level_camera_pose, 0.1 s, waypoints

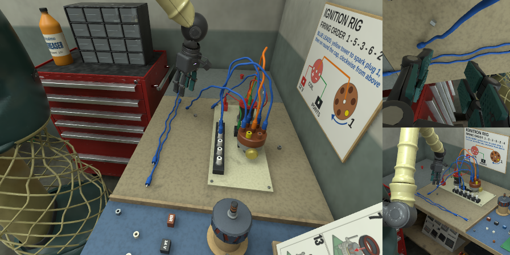R -33 360 732, -18 97 14, -63 -1 -78, 49. Base. Camera 520, -1 61 79, 100 1 0
R492590433482597514437499422049 B500500500

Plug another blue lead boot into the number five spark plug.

R493592444480594529418500442051
